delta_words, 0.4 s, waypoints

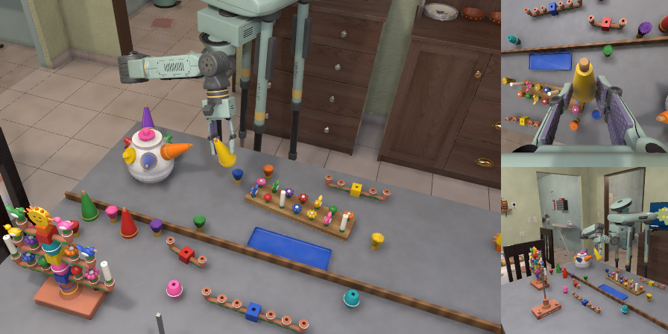R -53 840 1037, 13 90 -42, -92 27 30, 40. Base. Camera 1085, 2 66 75, 100 -3 0

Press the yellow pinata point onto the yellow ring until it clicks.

R right 0 close 3 B526424500
